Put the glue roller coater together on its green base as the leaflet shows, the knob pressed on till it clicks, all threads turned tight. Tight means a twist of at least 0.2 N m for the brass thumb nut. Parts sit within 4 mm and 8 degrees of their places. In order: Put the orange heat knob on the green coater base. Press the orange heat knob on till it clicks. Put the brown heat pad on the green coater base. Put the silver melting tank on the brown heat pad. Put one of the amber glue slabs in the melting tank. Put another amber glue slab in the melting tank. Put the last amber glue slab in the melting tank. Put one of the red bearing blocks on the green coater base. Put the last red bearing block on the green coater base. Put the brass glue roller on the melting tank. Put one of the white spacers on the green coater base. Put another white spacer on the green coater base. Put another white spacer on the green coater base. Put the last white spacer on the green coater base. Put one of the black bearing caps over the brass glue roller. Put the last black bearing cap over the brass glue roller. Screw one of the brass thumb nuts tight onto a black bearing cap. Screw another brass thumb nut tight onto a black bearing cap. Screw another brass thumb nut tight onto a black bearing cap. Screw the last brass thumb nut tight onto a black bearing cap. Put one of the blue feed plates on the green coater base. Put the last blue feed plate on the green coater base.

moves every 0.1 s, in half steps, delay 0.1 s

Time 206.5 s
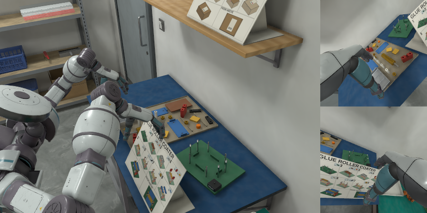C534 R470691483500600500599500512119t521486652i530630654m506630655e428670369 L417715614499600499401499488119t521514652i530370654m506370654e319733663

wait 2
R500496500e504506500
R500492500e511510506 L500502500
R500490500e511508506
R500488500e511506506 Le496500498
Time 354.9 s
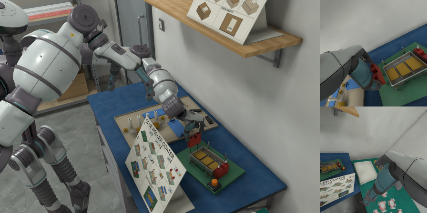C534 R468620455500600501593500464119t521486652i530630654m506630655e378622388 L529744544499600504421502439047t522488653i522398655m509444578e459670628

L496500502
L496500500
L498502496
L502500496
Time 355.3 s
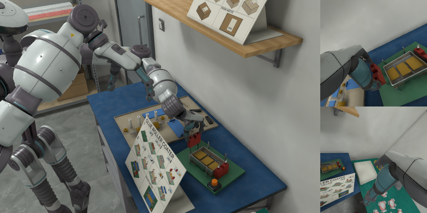C534 R468620455500600501593500464119t521486652i530630654m506630655e378622388 L528744544499600504421502439047t522488653i522398655m509444578e459670629

L504498498
hold
L498500500
L498500502
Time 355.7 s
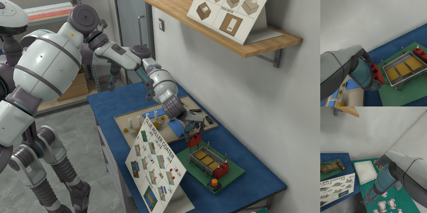C534 R468620455500600501593500464119t521486652i530630654m506630655e378622388 L529744544499600504421502439047t522488653i522398655m509444578e459670628

hold
hold
hold
L500500500
L500502500
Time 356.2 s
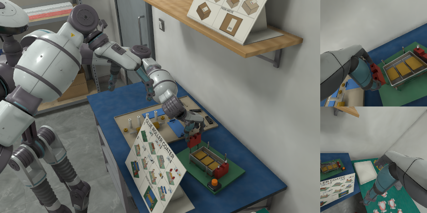C534 R468620455500600501593500464119t521486652i530630654m506630655e378622388 L528744544499600504421502439047t522488653i522398655m509444578e459670628

L500502500
hold
hold
L498516500
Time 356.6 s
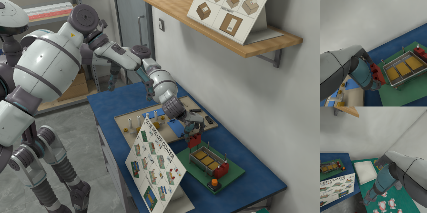C534 R468620455500600501593500464119t521486652i530630654m506630655e378622388 L529745544499600504421502439047t522488653i522398655m509444578e459670628

L498534500
L498548500
L500548498
L500546500500500500500e498514490
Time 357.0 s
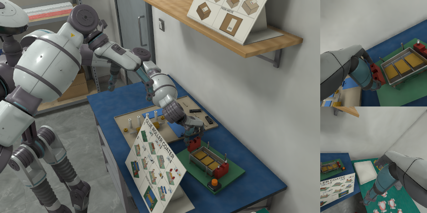C534 R468620455500600501593500464119t521486652i530630654m506630655e378622388 L528753544499600504421501439047t522488653i522398655m509444578e458673627

L500538500
L500528500
L498520500
L498508500
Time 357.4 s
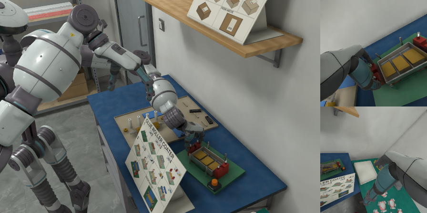C534 R468620455500600501593500464119t521486652i530630654m506630655e378622388 L528761544499600504421501439047t522488653i522398655m509444578e458677625

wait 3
L500502500t501487499i501513499
Lt499500500i500501500
Lt500501500i500499500
hold
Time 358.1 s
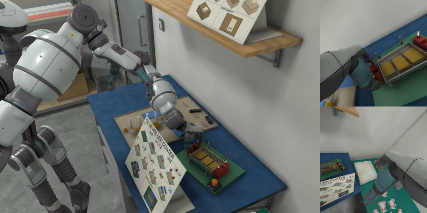C534 R468620455500600501593500464119t521486652i530630654m506630655e378622388 L528761544499600504421502439049t522490653i522397655m509444578e457677625

Li500499500
Lt500501500
Lt500504500i500495500m500500501
Lt499507500i500492500m500501506
Lt499505500i500494500m500501507
Lt500502500m500500507
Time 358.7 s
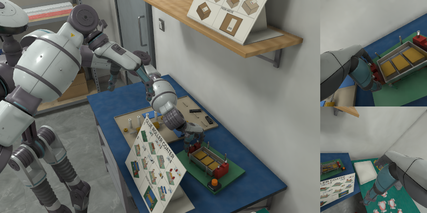C534 R468620455500600501593500464119t521486652i530630654m506630655e378622388 L528761544499600504421502439056t522494653i522391655m509444580e457677625

Lt500499500m500500507
Lm500500506
L500488500m500501505
L500468500
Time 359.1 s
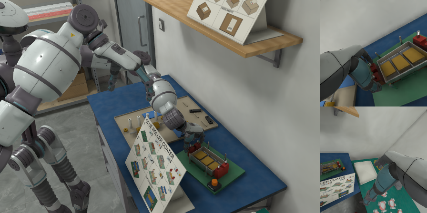C534 R468620455500600501593500464119t521486652i530630654m506630655e378622388 L528761544499600504421502439058t521496653i522389655m509445590e457677625

L500446500
L500436502e508470510
L500448502
L500476500
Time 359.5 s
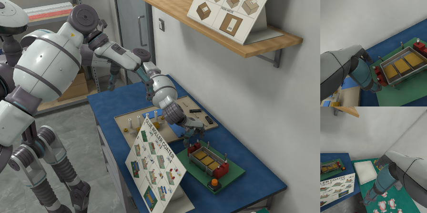C534 R468620455500600501593500464119t521486652i530630654m506630655e378622388 L528751544499600504421502439058t521495653i522389655m509446592e458673627

hold
L502500500
hold
hold
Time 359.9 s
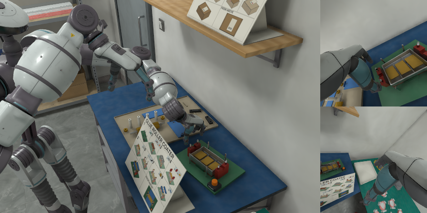C534 R468620455500600501593500464119t521486652i530630654m506630655e378622388 L528748544499600504421502439058t521495653i522389655m509446592e459672628

hold
Lt500502500i501497500m500500505
Lt500508500i503491500m499496525
Lt500514500i506486500m497469551
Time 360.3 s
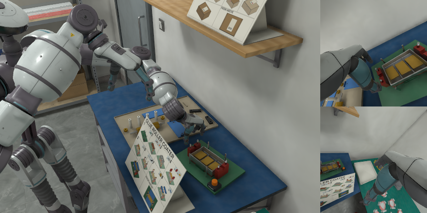C534 R468620455500600501593500464119t521486652i530630654m506630655e378622388 L528748544499600504421502439060t521497653i522386655m509446597e459672628

Lt500515499i507490500m497441552
Lt500510498i505492498m499432531
Li502496499m500461510
Lm500479500
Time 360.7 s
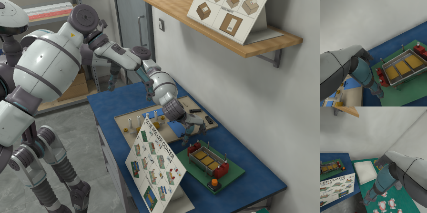C534 R468620455500600501593500464119t521486652i530630654m506630655e378622388 L528748544499600504421502439115t521513652i529374655m506381655e459672628

Lm500492499
hold
hold
L474492522500516500500t500493502i500502501m500502500
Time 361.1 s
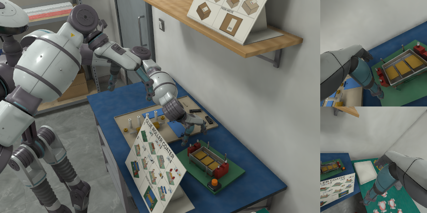C534 R468620455500600501593500464119t521486652i530630654m506630655e378622388 L528748544499600504421502439119t521514652i530371654m506370654e459672628

L448484546500534502500t500490502i500505501m500506500
L432480566500548502500t500488501i500508501m500509500e451462618
L423478571498556500500t500489500i500509500m500510500e437454630
L421480569498560502500t500490499i500510499m500510500e425452629
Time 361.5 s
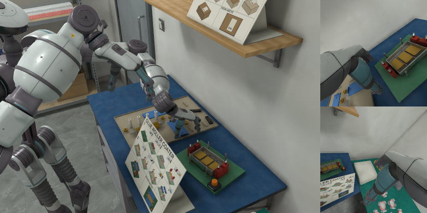C534 R468620455500600501593500464119t521486652i530630654m506630655e378622387 L518745554500600505407501462104t521502654i530378655m506377654e453667643

L424486565498562502500t500490500i500510500m500510501e417454621
L430486561498562502500t500490500i500510500m500511500e409452613
L428492561498562502500t500490500i500510500m500511500e405452603
L432492561498562502500t500490500i500510500m500511500
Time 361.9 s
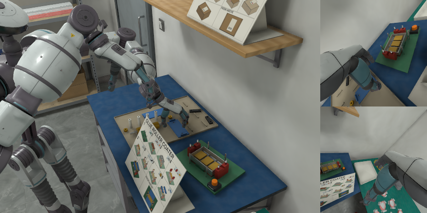C534 R468620455500600501593500464119t521486652i530630654m506630655e378622388 L501742568501600505400501507077t521489653i529392655m506391655e435658669

L432496564498562504500t500497500i500505500m500505500
L436498560496558504500t500498500i500505500m500505500
L444502552496552502500t500502500i500501500m500501500
L458504540498538502500t500495500i500504500m500503500
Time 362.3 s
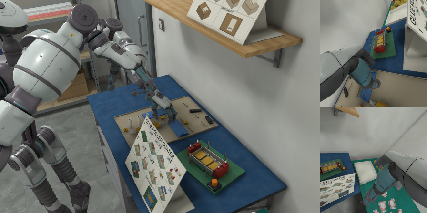C534 R468620455500600501593500464119t521486652i530630654m506630655e378622388 L487741580501600503413499549063t521483653i529400655m506400655e415648686

L472504528498526502500t500499500i500501500
L478504522498522502500t500498500i500502500
L478506522498520502500t500491499i500507499m500504499
L478506522498518502500t500499500i500501500m500501500
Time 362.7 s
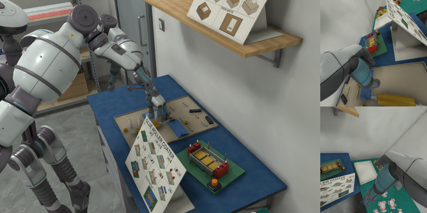C534 R468620455500600501593500464119t521486652i530630654m506630655e378622388 L480742586501600502425500566059t521481653i529403655m506402655e406643692

L478508522500518502500t500502500
L474510522500520502500
L470512526500524502500
L464518534498530502500
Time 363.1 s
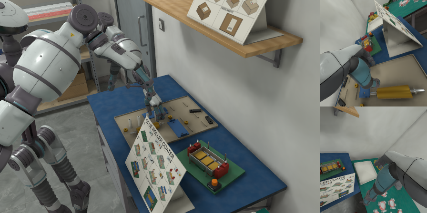C534 R468620455500600501593500464119t521486652i530630654m506630655e378622388 L475744591501600502436499577057t521481653i529403655m506403655e400641695

L456524542498534502500
L458530542498528502500
L464534534498522500500
L476534522500512500500
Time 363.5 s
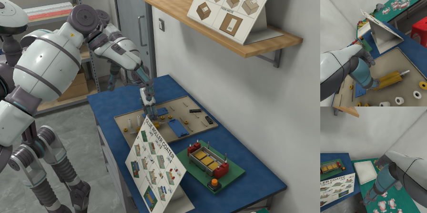C534 R468620455500600501593500464119t521486652i530630654m506630655e378622388 L466750599500600500454500589058t521481653i529403655m506403655e394637697

L488528512
L496518504
hold
hold
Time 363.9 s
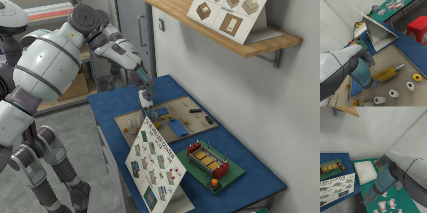C534 R468620455500600501593500464119t521486652i530630654m506630655e378622388 L463755602500600500457500590058t521481653i529403655m506403655e394637698

hold
L498508500
L498518500
L498522500
L498522500
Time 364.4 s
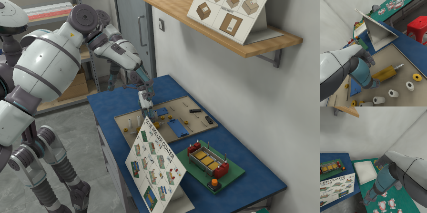C534 R468620455500600501593500464119t521486652i530630654m506630655e378622388 L463757602500600500457500590058t521481653i529403655m506403655e395638697

L498528500
L498538500
L498546500
L500548500
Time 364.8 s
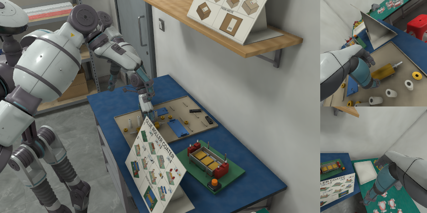C534 R468620455500600501593500464119t521486652i530630654m506630655e378622388 L463763601500600500457500590058t521481653i529403655m506403655e397640696

L500546500500502500500
L500538500
L500520500500500500500
L500506500
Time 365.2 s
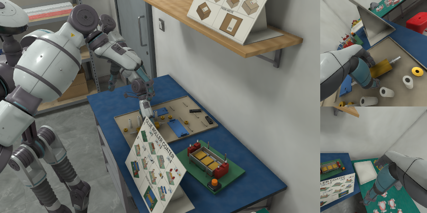C534 R468620455500600501593500464119t521486652i530630654m506630655e378622388 L463773601500600500458500591058t521481653i529403655m506403655e402644694

hold
hold
Lt500498500i500502500m500502500
L500500500t500495500i500505500m500505500
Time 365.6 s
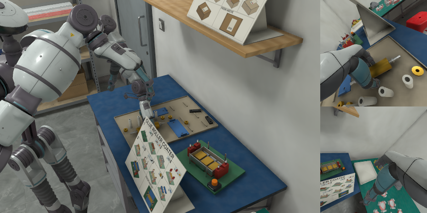C534 R468620455500600501593500464119t521486652i530630654m506630655e378622388 L462773601500600500458500591058t521481653i529403655m506403655e402645694

Lt500491500i500508500m500509500
Lt500489500i500510500m500510500
Lt500489500i500511500m500511500
Lt500500499i500502500m500501500
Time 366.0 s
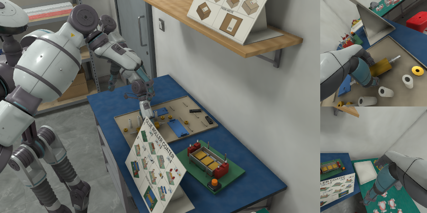C534 R468620455500600501593500464119t521486652i530630654m506630655e378622388 L463773601500600500458500591041t521473653i529411655m506411655e402645694

Lt501488497i500508498m500504498
Lt502474493i500516495m500508496
Lt503468490i500521493m500511495
hold
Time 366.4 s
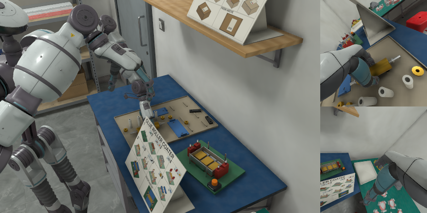C534 R468620455500600501593500464119t521486652i530630654m506630655e378622388 L463774601500600500458500591037t521470653i530413655m506412655e402645694

Lt503468490i500524493m501514496
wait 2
L498472500
L498446502
L502420500
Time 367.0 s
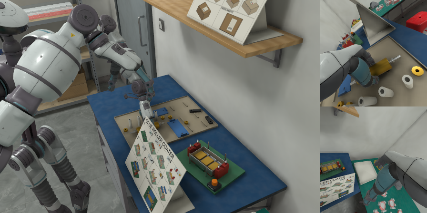C534 R468620455500600501593500464119t521486652i530630654m506630655e378622388 L462772602500600500458499591037t522470653i530414654m506413655e402644694

L502406498e460470518
L510400496500498500500e456476518
L526406492500494500500e470482512
L552428488500482502500
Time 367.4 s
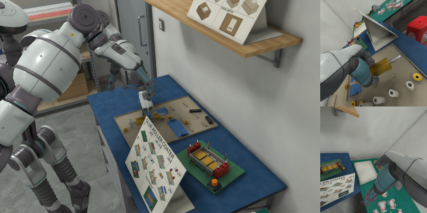C534 R468620455500600501593500464119t521486652i530630654m506630655e378622388 L464754601500600500457500590037t522470653i530414654m506413655e393637698

L582452483500470502500
L604480477500460502500
L620490469500454500500
L622494463500450498500
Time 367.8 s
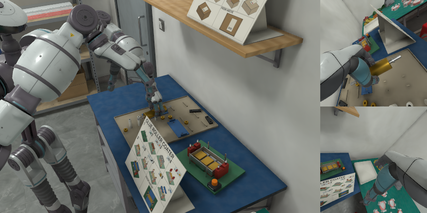C534 R468620455500600501593500464119t521486652i530630654m506630655e377622388 L479743598499600500440499580037t522470653i530414654m506413655e398639696

L616496457500446498500
L612494449500444498500
L612494441502442498500
L609494429502440496500e601546421
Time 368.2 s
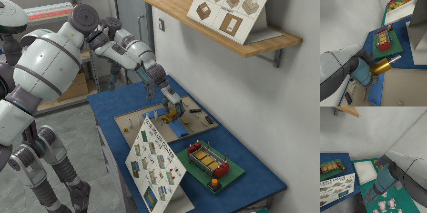C534 R468620455500600501593500464119t521486652i530630654m506630655e377622388 L505744590497600500414498550037t522470653i530414654m506413655e415647686

L601496419502438496500e603544409
L589496407502440496500e603546395
L579490395502440496500e599544381
L557494386502440498500e595544367
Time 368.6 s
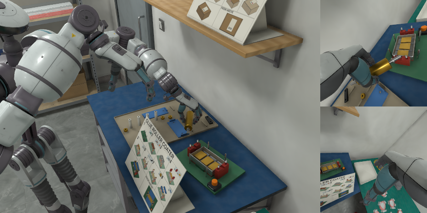C534 R469620455500600501593500464119t521486652i530630654m506630655e378622388 L527744573498600500400498507037t522470653i530414654m506413655e437657668

L543496378502442498500t504467489i499522493e587542357
L535496376502448498500e577538353
L529496378502452498500e565532350
L525498392502458498500e551526360
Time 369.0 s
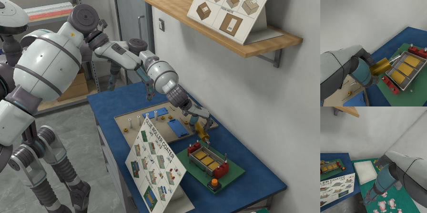C534 R468620455500600501593500464119t521486652i530630654m506630655e378622388 L538743548498600499406498465037t522470653i530414654m506413655e455666638

L521496406502466498500e537518374
L515504426502474500500e525516396
L510512444502482500500e515516420
L504522468e506514452
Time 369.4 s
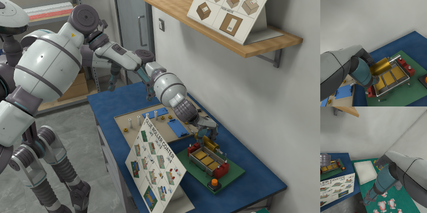C534 R468620455500600501593500464119t521486652i530630654m506630655e378622388 L543744528499600500419499442037t523470653i530414654m506413655e464671612

L502522486500498498500e500510478
L502510498e498504494
L498500500e500502498
Le502500500
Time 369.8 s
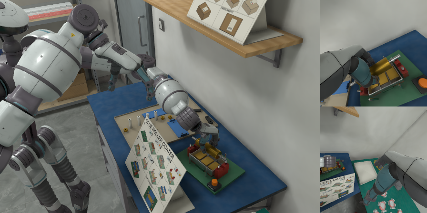C534 R469620455500600501593500464119t521486652i530630654m506630655e378622388 L544749524499600500421499438037t523470653i530414654m506413655e464673605

hold
hold
hold
L498516500504500502500
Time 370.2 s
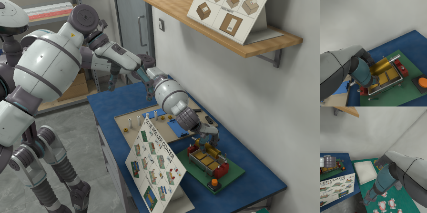C534 R468620455500600501593500464119t521486652i530630654m506630655e378622388 L544749524499600500421499438037t523470653i530414654m506413655e464673605

L496536498508500504500
L496544496t502467490
L500534498
L500516500500500500500
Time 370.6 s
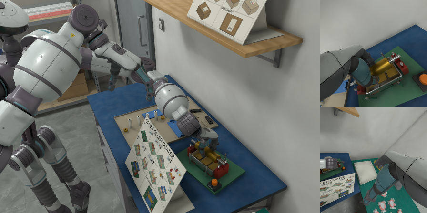C534 R468620455500600501593500464119t521486652i530630654m506630655e378622388 L543756524497600504421500438037t522470653i530414654m506413655e464677601

L498502502
hold
hold
hold
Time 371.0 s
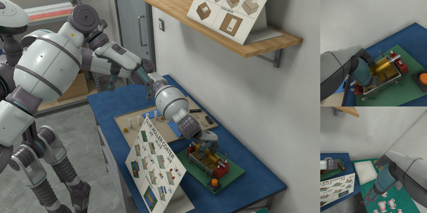C534 R468620455500600501593500464119t521486652i530630654m506630655e378622388 L544758524497600504421500438037t522471653i530414654m506413655e464678601

L500500500
L500504500
L498506500e500498496
L498506500e502498496
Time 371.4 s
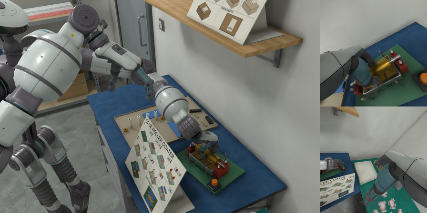C534 R469620455500600501593500464119t521486652i530630654m506630655e378622388 L544760524497600504421500438037t522471653i530414654m506413655e463678601

L500504500e500500498
L498508500e500506498
L500504498e500504498
L500504498e500502498
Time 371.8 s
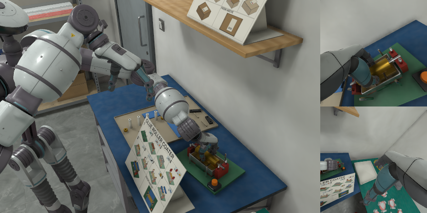C534 R468620455500600501593500464119t521486652i530630654m506630655e378622388 L543762524497600504421500438037t522471653i530414654m506413655e463679600

Le500500498
L498494500
hold
hold
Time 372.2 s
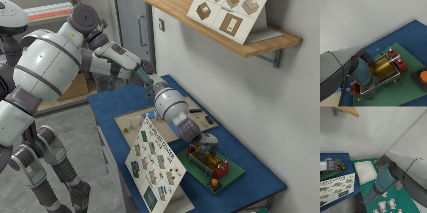C534 R468620455500600501593500464119t521486652i530630654m506630655e378622388 L544763524497600504421500438037t522471653i530414654m506413655e463679600

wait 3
L500498500t501473492i500518495m500511496
Lt500489498i500507499m500504499
Lt500501500i500499500m500499500
hold
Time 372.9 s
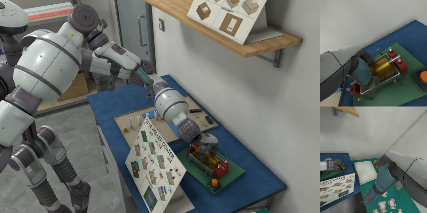C534 R468620455500600501593500464119t521486652i530630654m506630655e378622388 L544763524497600503421500438038t522472653i530413654m506413655e463679600

Li500499500m500499500
Lt500500499
Lt500502500i500498500m500498500
Lt500507500i500494500m500494500
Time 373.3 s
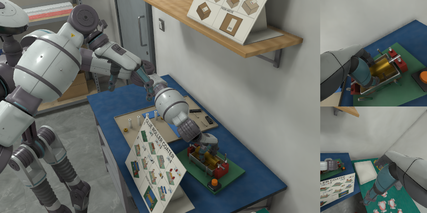C534 R468620455500600501593500464119t521486652i530630654m506630655e378622388 L544763524497600504421500438042t522473653i530411655m506411655e463679600

Lt500508500i500492500m500493499
L500500500t500505500i500495500m500496499
Li500499500
hold
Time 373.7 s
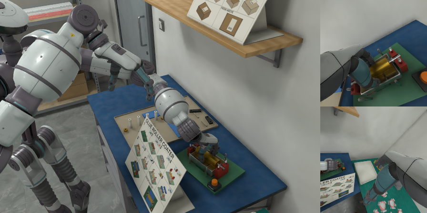C534 R468620455500600501593500464119t521486652i530630654m506630655e378622388 L544763524497600504421500438054t522478653i530404655m506405654e463679600

hold
hold
L498498500t499503501
L500476500
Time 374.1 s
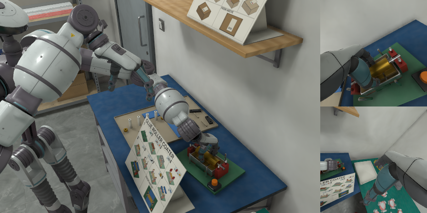C534 R468620455500600501593500464119t521486652i530630654m506630655e378622388 L544763524497600504421500438053t522478653i530405655m506405654e463679600

L500450500
L498430506498502500500t500501500
L490430516498506502500t500499500
L476448538498510500500e498470566
